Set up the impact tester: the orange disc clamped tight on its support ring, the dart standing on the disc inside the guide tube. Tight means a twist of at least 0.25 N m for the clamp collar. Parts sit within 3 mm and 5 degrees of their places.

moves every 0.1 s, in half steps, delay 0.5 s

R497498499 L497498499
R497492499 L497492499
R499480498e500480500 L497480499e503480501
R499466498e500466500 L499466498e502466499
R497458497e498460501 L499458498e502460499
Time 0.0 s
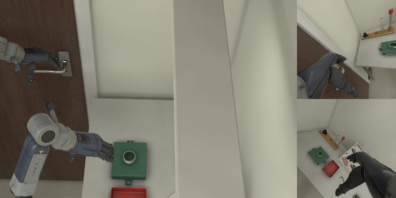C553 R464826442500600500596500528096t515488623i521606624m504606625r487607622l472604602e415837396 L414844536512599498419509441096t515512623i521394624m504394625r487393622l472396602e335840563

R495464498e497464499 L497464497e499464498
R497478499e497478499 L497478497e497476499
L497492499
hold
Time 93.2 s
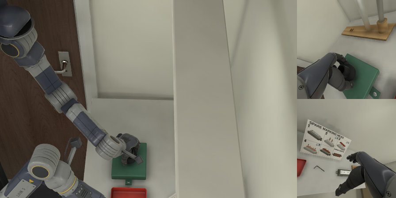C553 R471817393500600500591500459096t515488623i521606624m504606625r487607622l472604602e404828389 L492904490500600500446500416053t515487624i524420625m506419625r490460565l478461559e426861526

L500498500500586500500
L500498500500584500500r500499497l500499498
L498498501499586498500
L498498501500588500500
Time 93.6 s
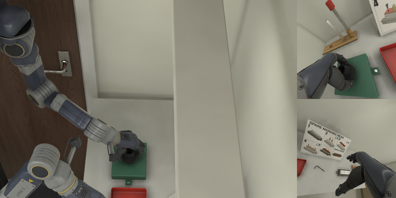C553 R471817393500600500591500459096t515488623i521606624m504606625r487607622l472604602e404828389 L492904490499600500403499474051t516487624i524421625m506420625r490460561l479460556e407866534

L500498500500594500500r500499499l500499498e566494529
L500498500500598500500
L499498503500600500500
L499498503501598502500i498513497r499498499
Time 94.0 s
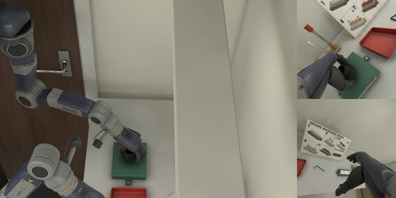C553 R471816393500600500591500459096t515488623i521606624m504606625r487607622l472604602e404828389 L492904490500600501407499538051t515487624i524421625m506421625r490460558l478460553e399866533

L501498502501584502500
L501498502501562502500
L500498500500534500500
hold
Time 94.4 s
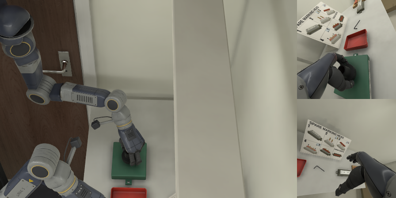C553 R471816393500600500591500459096t515488623i521606624m504606625r487607622l472604602e404828389 L492904490501600501453500588051t516487624i524422625m506422625r490458556l478458551e410865538

hold
Lt497469493
L500498500501504502500
L500498500501520502500
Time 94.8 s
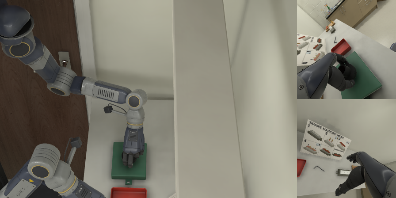C553 R471817393500600500591500459096t515488623i521606624m504606625r487607622l472604602e404828389 L492904490500600500512500599051t518487624i524421625m506421625r490457556l478458551e428859543

L500498500502536499500
L500498500502546499500
L500498500501552502500
L500498500501554502500
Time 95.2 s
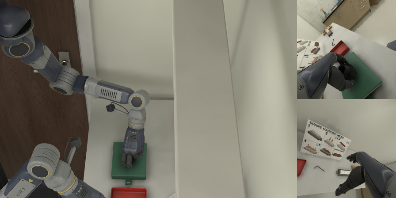C553 R471816393500600500591500459096t515488623i521606624m504606625r487607622l472604602e404828389 L492904490501600500517500599051t518487624i523421625m506421625r490457556l478458551e429859543

L500498500502554499500
L500498500502554499500t496470493i499515498m500514496
L500498500503554501500e552460479
L501498502503554501500
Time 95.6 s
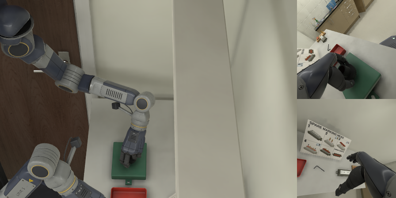C553 R471816393500600500591500459096t515488623i521606624m504606625r487607622l472604602e404828389 L492904490501600500539500592051t517487624i524421625m506421625r490457556l478458551e436855543

L501496502500554500500
L498496501500550500500t493471493
L498498501502542499500
L499496503503526501500
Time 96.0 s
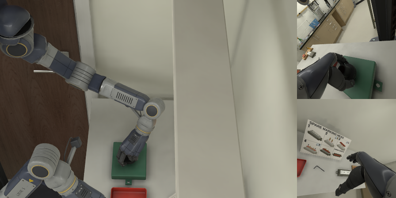C553 R471816393500600500591500459096t515488623i521606624m504606625r487607622l472604602e404828389 L492904490501600500572500570051t518487624i523421625m506421625r490457556l478458551e447849540

L499496503503512501500t489471493
hold
hold
L498496501502520499500t488472493m502515496
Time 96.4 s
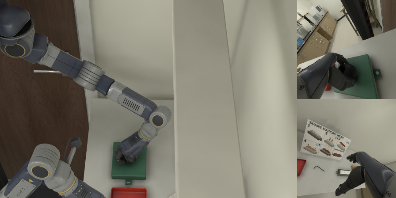C553 R471817393500600500591500459096t515488623i521606624m504606625r487607622l472604602e404828389 L492904489500600499592500539051t520486624i523420625m505421625r490457556l478458551e454842535

L498496501502536499500
L500498500502540499500t486472493i500516498
L500496500504538498500
L500496500502528499500
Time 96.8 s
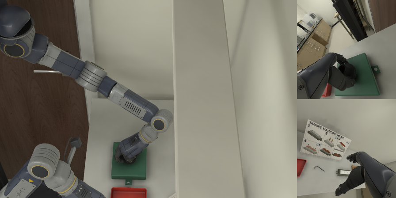C553 R471816393500600500591500459096t515488623i521606624m504606625r487607622l472604602e404828389 L492904490500600499595501530050t520485624i523420625m505421625r490457556l478458551e456841533

L500498500502514499500t485472493
L498496501
hold
hold
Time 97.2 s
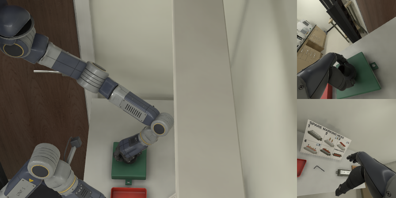C553 R471816393500600500591500459096t515488623i521606624m504606625r487607622l472604602e404828389 L492904490500600499599500512049t520485624i524420625m505421625r490457556l478458551e458839530

L498498501502514499500
L498498501502524499500
L498498501502528499500
L498498501502526499500
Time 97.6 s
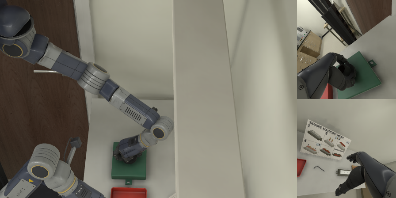C553 R471816393500600500591500459096t515488623i521606624m504606625r487607622l472604602e404828389 L492904490500600499600500503049t520485625i524420626m505421625r490457556l478458551e459837529

L498498501502518499500
hold
hold
L498498501500500500500
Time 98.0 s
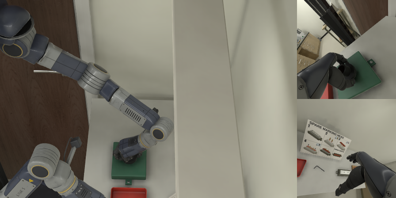C553 R471816393500600500591500459096t515488623i521606624m504606625r487607622l472604602e404828389 L492904490500600499600500497049t520485625i524420626m505421625r490457556l478458551e459837528

hold
hold
hold
L497498499502510499500t494484497i500509499m502510498
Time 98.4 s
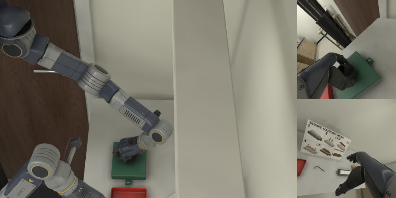C553 R471817393500600500591500459096t515488623i521606624m504606625r487607622l472604602e404828389 L492904490500600499599500488049t521485625i524420626m505421625r490457556l478458551e460836526

L499498498504514498500t498497500i500502500m500502500
Lt499501500i500499500m500499500
L498498501504502498500t497503500i500498500m500497500
L499498503502480499500t498503500i500497500m500497500
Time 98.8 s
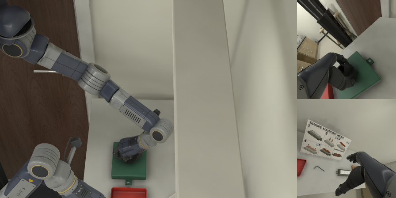C553 R471816393500600500591500459096t515488623i521606624m504606625r487607622l472604602e404828389 L492904490500600499600500491049t520485625i524421626m505421625r490457556l478458551e459837527

L497498503502454499500t498506500i500495500m500494500r500501501l500501501
L497498503500430500500t497506500i499495500m501495500r500501502
L495498504500416500500t496503500i499498500m501497500r500502506l501502505
L497498503500412500500t496501500m501500500r500501504l501501504
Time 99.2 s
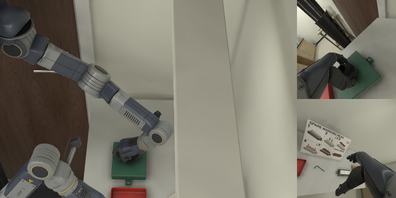C553 R471817393500600500591500459096t515488623i521606624m504606625r487607622l472604602e404828389 L492904489500600499599500486054t522487625i525418626m505419625r490457556l478458551e460836526

L496498502500410500500i500501500r500501507l501501506
L497498499500410500500e435548542
L497500499500410500500t499499500r500501503l501501503
L496500500499410498500r500500502
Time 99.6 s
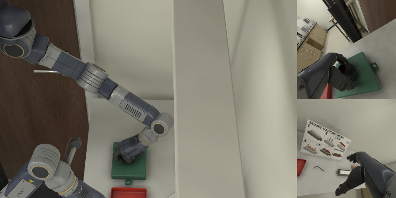C553 R471817393500600500591500459096t515488623i521606624m504606625r487607622l472604602e404828389 L492904489500600500596500527065t519493625i524413626m505413625r490458557l478459552e457840531

L496498502499410498500l500500501
L498498501500410500500r500500501
L497498499500412500500
L497500499500424500500
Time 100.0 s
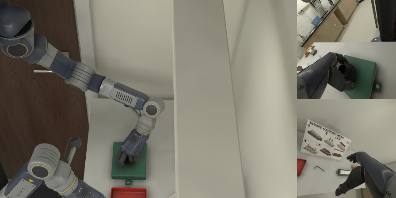C553 R471817393500600500591500459096t515488623i521606624m504606625r487607622l472604602e404828389 L492904490500600500558500582065t515493625i524413626m506413625r490459565l479461558e445850541

L497496499500440500500
L498478501500466500500
L500458500501488497500
L505434502501494497500
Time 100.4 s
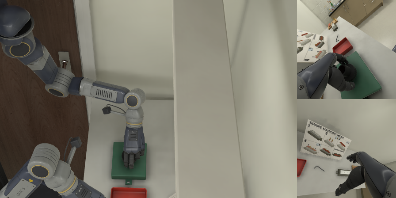C553 R471816393500600500591500459096t515488623i521606624m504606625r487607622l472604602e404828389 L492904490500600500493500600064t515493625i524413626m506413625r490460566l478461560e425861542

L512420504497492497500
L526434506493482494500
L540456507492474490500
L545468510491470489500
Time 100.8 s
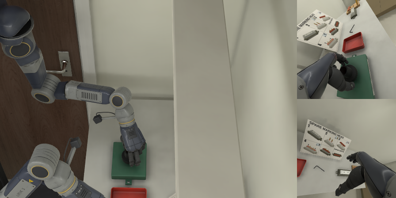C553 R471817393500600500591500459096t515488623i521606624m504606625r487607622l472604602e404828389 L492901490500600500457500590064t515493625i524413626m506413625r490460566l478461560e412865538

L545472510490468487500
L545474510492468486500
L547472509493468488500
L549472508492468490500
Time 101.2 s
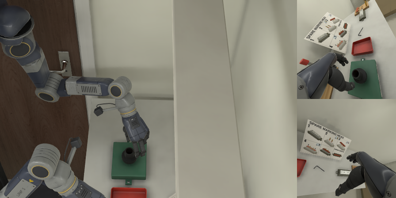C553 R471817393500600500591500459096t515488623i521606624m504606625r487607622l472604602e404828389 L497887490504600497447505585064t515493625i524413626m506413625r490460566l478461560e416864539

L549474508493468492500
L549474510495466493500e528490506
L549472510496466495500
L551474509496466500500
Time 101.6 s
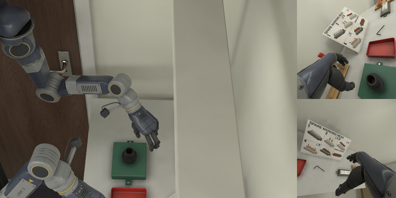C553 R471817393500600500591500459096t515488623i521606624m504606625r487607622l472604602e404828389 L508881492515599493430515569064t515493625i524413626m506413625r490460566l478461560e416864538

L552474507497464503500
L552476507499466507500
L551478507499466509500
L549478510499466513500
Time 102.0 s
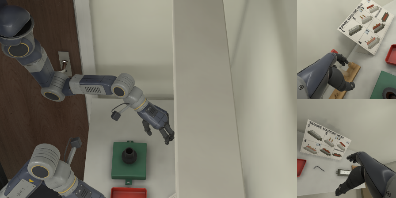C553 R471817393500600500591500459096t515488623i521606624m504606625r487607622l472604602e404828389 L520875494521597493416522549064t515493625i524413626m506413625r490460566l478461560e421863539

L549478508500468515500
L549478508502470514500
L549480508501470513500
L549484508501470513500
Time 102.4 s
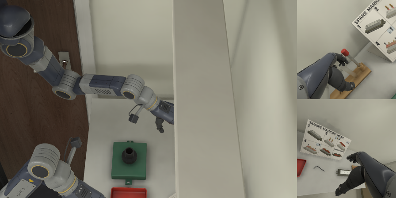C553 R471817393500600500591500459096t515488623i521606624m504606625r487607622l472604602e404828389 L532870496519598496405519525064t515493625i524413626m506413625r490460566l478461560e432858538

L542490507501472513500
L528506504499480509500
L514520503500490504500
L503516503500496500500
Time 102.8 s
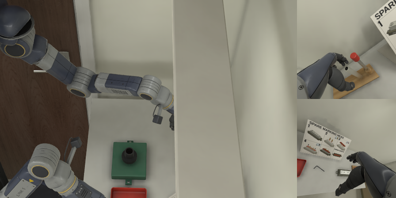C553 R471817393500600500591500459096t515488623i521606624m504606625r487607622l472604602e404828389 L543865497508600499400508501064t515493625i524413626m506413625r490460566l478461560e447849534

hold
hold
hold
hold
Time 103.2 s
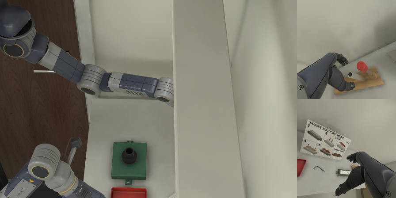C553 R471817393500600500591500459096t515488623i521606624m504606625r487607622l472604602e404828389 L551866498499600500401499483064t515493625i524413626m506413625r490460566l478461560e457839528

hold
hold
L495508509500496500500t500493500i500507500m500508500
L493520514500492500500t500489500i500511500m500512500
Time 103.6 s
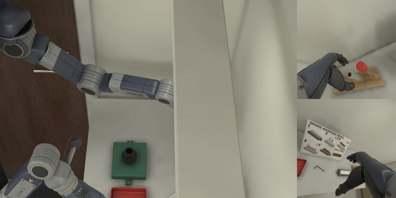C553 R471817393500600500591500459096t515488623i521606624m504606625r487607622l472604602e404828389 L551867499500600500402500482064t515493625i524413626m506413625r490460566l478461560e457839528

L494534511t500490500i500511500m500512500
L495542504t500492500i500505500m500505500
L496542502t500497500i500504500m500503500
L498534501t500501500m500501500
L497518499t500495499i499505499m500504499r500500499
L496504500t500498500i500501500m500501500r501500500
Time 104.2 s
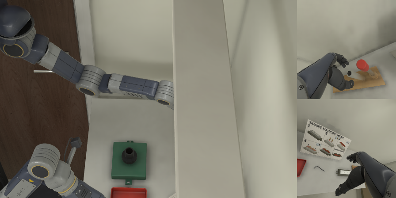C553 R471817393500600500591500459096t515488623i521606624m504606625r487607622l472604602e404828389 L551870500500600500402500479048t515485625i524422626m506423626r490460566l478461560e456840528

Lr501500500
Li500499500r500500501
Lr499500500
hold
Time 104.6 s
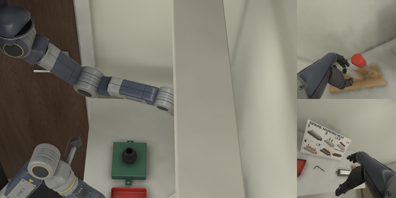C553 R471817393500600500591500459096t515488623i521606624m504606625r487607622l472604602e404828389 L551879501499600500402499479039t515481625i524427626m506427625r490460566l478461560e454843528

hold
L498498501t500494500i500505500m500505500
hold
Lt500494500i500505500m500505500
Lt500494500i500505500m500505500
Lt500495500i500505500m500505500
Lt500495500i500505500m500505500
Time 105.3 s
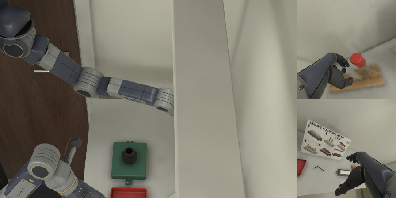C553 R471817393500600500591500459096t515488623i521606624m504606625r487607622l472604602e404828389 L550879501500600500402500479036t515479625i524428625m506428625r490460566l478461560e454843528

Lt500498499i500501499m500501499
Lt500493498i500502499m500502499r500500499
Lt501488497i499504499m500504498r500500497l501500497
Lt501487496i499505499m500506498
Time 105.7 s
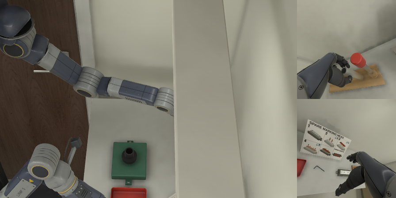C553 R471817393500600500591500459096t515488623i521606624m504606625r487607622l472604602e404828389 L551879501500600500402500479022t515472625i524434625m506434626r490460566l478461560e454843528

Li499506498r500500497
Li499507498m500507497r500500497l501500497
hold
Lr500500497
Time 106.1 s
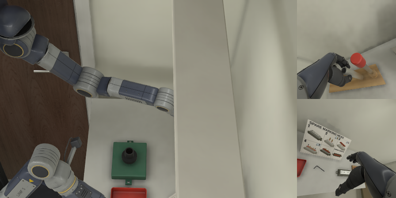C553 R471817393500600500591500459096t515488623i521606624m504606625r487607622l472604602e404828389 L551879501500600500402500479019t515470625i524436625m506436626r490460566l478461559e454843528

Lt501488497m500506498r500499497l500500498
hold
L498488501
L498474501r500499498l500499498
L497456499
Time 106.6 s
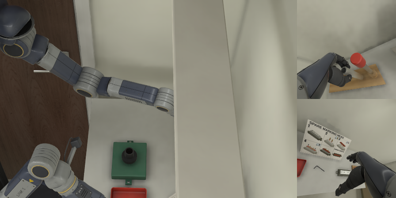C553 R471817393500600500591500459096t515488623i521606624m504606625r487607622l472604602e404828389 L551879501500600500402500479017t515469624i524437625m506437625r490460561l479461555e454843528

L496444500
L491442499r500499499l500499499
L485448500e511488506
L475460497500502500500
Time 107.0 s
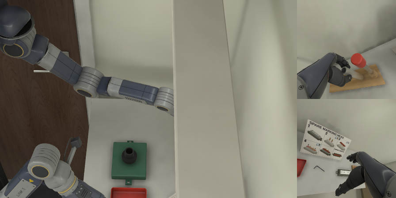C553 R471817393500600500591500459096t515488623i521606624m504606625r487607622l472604602e404828389 L551878501500600500402500479017t515469624i524437625m506437625r490459558l479461553e454843528

L465470495500506500500
L453478491500508500500
L440480490500508500500
L423482486501510502500
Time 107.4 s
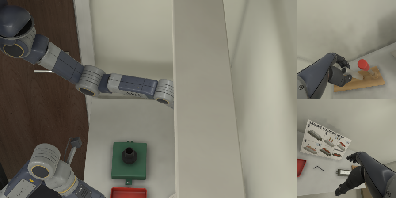C553 R471817393500600500591500459096t515488623i521606624m504606625r487607622l472604602e404828389 L550867500500600500402500479017t515469624i524437625m506437625r490458557l478459551e456841528

L409482483501512502500
L400480483501514502500
L395478482501514502500
L397478482500514500500
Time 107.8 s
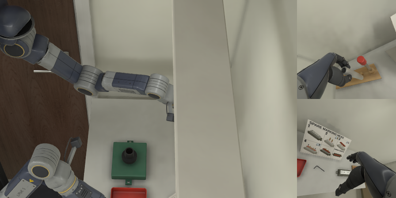C553 R471817393500600500591500459096t515488623i521606624m504606625r487607622l472604602e404828389 L542861499500600500401500483017t515469624i524437625m506437625r490458556l478459551e454843530

L401480480501514502500
L411482483501512502500
L425484485501510502500
L439490488501508502500e486508503
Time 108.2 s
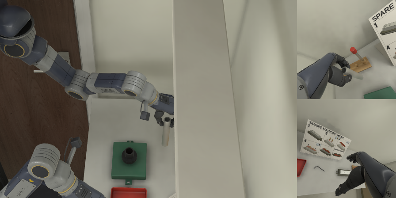C553 R471817393500600500591500459096t515488623i521606624m504606625r487607622l472604602e404828389 L522857495500600500400500492017t515469624i524437625m506437625r490458556l478459551e445851531

L453496491501506502500
L468504496501504502500
L477514496500504500500
L487522499
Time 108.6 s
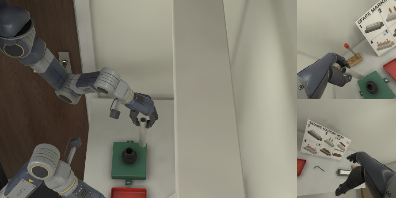C553 R471817393500600500591500459096t515488623i521606624m504606625r487607622l472604602e404828389 L502853492501600500400501502017t515469624i524437625m506437625r490458556l478459551e437856531

L494526500
L496520502
L498510501
hold
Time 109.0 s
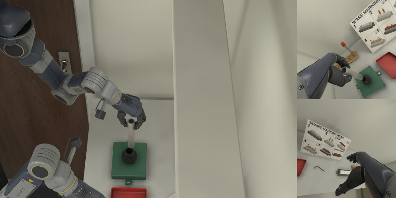C553 R471817393500600500591500459096t515488623i521606624m504606625r487607622l472604602e404828389 L493853490500600501400500506017t515469624i524437625m506437625r490458556l478459551e433858532

hold
hold
hold
hold
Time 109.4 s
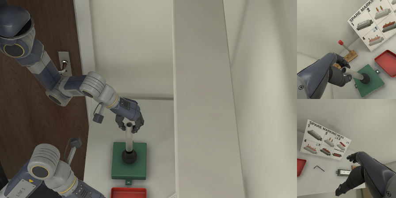C553 R471817393500600500591500459096t515488623i521606624m504606625r487607622l472604602e404828389 L492858490500600501400500507017t515469624i524437625m506437625r490458556l478459551e428861532

hold
hold
L496500502
L496504502
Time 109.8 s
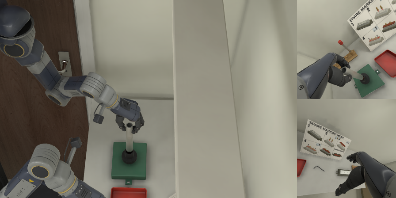C553 R471817393500600500591500459096t515488623i521606624m504606625r487607622l472604602e404828389 L492858490500600501400500506017t515469624i524437625m506437625r490458556l478459551e427861532

L496508502
L496510502
L496510502
L498510501
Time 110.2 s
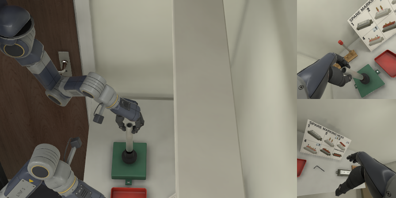C553 R471817393500600500591500459096t515488623i521606624m504606625r487607622l472604602e404828389 L492858490500600501400500506017t515469624i524437625m506437625r490458556l478459551e427861532

L498510501
L498510501
L498508501
L496508502
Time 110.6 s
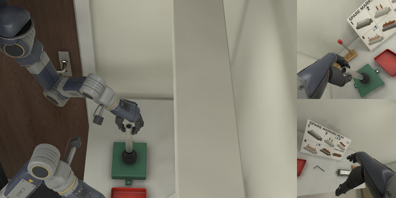C553 R471817393500600500591500459096t515488623i521606624m504606625r487607622l472604602e404828389 L491860490500600501400500506017t515469624i524437625m506437625r490458556l478459551e425862533

L496510502
L498510501
L498510501
L496510502
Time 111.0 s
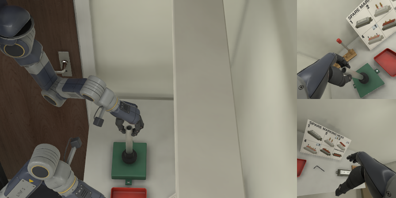C553 R471817393500600500591500459096t515488623i521606624m504606625r487607622l472604602e404828389 L492863490500600501400500506017t515469624i524437625m506437625r490458556l478459551e423862533

L496510502
L496508502t502488497r499499499l500499500
L496508502
L498506501
